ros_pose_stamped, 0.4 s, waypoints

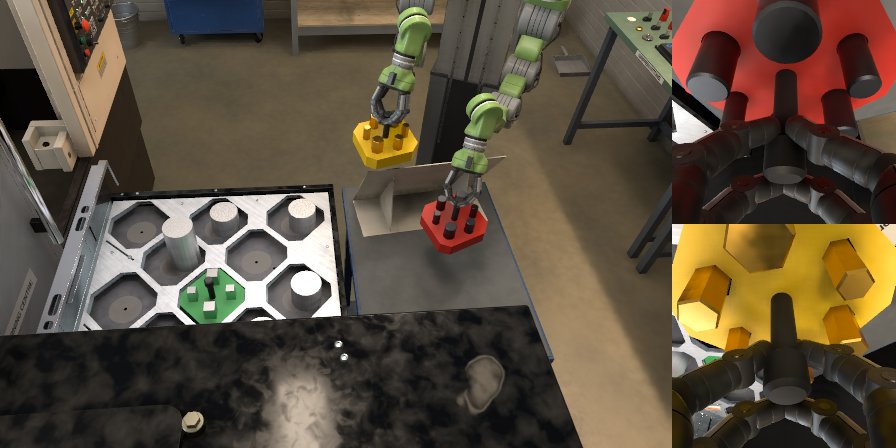R 635 -123 397, 42 -9 -90, 21 98 0, 11, tips 19 -12 146, 18 14 147, -18 5 142, -18 -5 142. L 721 128 252, 53 0 -85, 1 100 0, 2, tips 20 8 144, 18 -10 146, -18 -5 142, -18 5 142. Base. Camera 1835 179 1302, -64 -23 -73, -36 93 2
right_pose: {position: {x: 0.6352, y: -0.1228, z: 0.3972}, orientation: {x: 0.105, y: 0.970, z: -0.025, w: 0.220}}
right_gripper: {position: 0.0108}
right_thumb: {thumb_x: 0.0192, thumb_y: -0.0124, thumb_z: 0.1457}
right_index: {index_x: 0.0184, index_y: 0.0143, index_z: 0.1470}
right_middle: {middle_x: -0.0184, middle_y: 0.0047, middle_z: 0.1417}
right_ring: {ring_x: -0.0184, ring_y: -0.0046, ring_z: 0.1415}
left_pose: {position: {x: 0.7208, y: 0.1276, z: 0.2524}, orientation: {x: 0.004, y: 0.961, z: 0.000, w: 0.276}}
left_gripper: {position: 0.0020}
left_thumb: {thumb_x: 0.0205, thumb_y: 0.0079, thumb_z: 0.1439}
left_index: {index_x: 0.0184, index_y: -0.0101, index_z: 0.1456}
left_middle: {middle_x: -0.0184, middle_y: -0.0046, middle_z: 0.1419}
left_ring: {ring_x: -0.0184, ring_y: 0.0047, ring_z: 0.1420}
base: {forward: 0.0000, left: 0.0000, turn_left: 0.000}

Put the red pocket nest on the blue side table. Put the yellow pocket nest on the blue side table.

right_pose: {position: {x: 0.6311, y: -0.1240, z: 0.4046}, orientation: {x: 0.105, y: 0.970, z: -0.025, w: 0.217}}
right_gripper: {position: 0.0000}
right_thumb: {thumb_x: 0.0184, thumb_y: 0.0182, thumb_z: 0.1264}
right_index: {index_x: 0.0184, index_y: -0.0291, index_z: 0.1157}
right_middle: {middle_x: -0.0184, middle_y: -0.0280, middle_z: 0.1181}
right_ring: {ring_x: -0.0184, ring_y: 0.0280, ring_z: 0.1180}
left_pose: {position: {x: 0.7170, y: 0.1264, z: 0.2604}, orientation: {x: 0.004, y: 0.961, z: 0.001, w: 0.275}}
left_gripper: {position: 0.0000}
left_thumb: {thumb_x: 0.0186, thumb_y: -0.0179, thumb_z: 0.1268}
left_index: {index_x: 0.0184, index_y: 0.0304, index_z: 0.1146}
left_middle: {middle_x: -0.0184, middle_y: 0.0283, middle_z: 0.1177}
left_ring: {ring_x: -0.0184, ring_y: -0.0284, ring_z: 0.1177}
base: {forward: -0.0153, left: 0.0688, turn_left: -0.046}
